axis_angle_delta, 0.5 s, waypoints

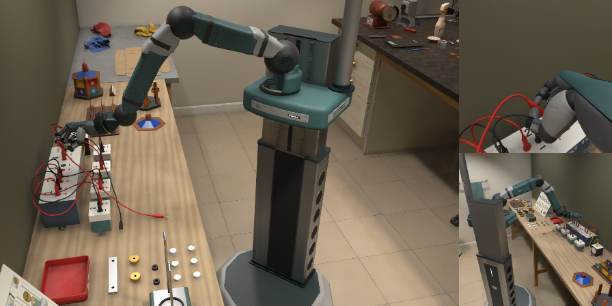R 584 -514 206, 81 -10 -58, -3 -99 13, 0, tips 17 37 105, 19 57 107, 6 45 62. Base. Camera 1353 645 947, -72 -47 -50, -55 83 1

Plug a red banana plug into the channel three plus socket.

position: -1.1 -4.2 -5.2; rotation: 0.42 -0.77 -0.47 17.8; thumb: 0.3 0.9 -0.4; index: 0.2 -1.2 -0.8; middle: 0.0 -0.1 0.1
base: 0.0 0.0 0.0
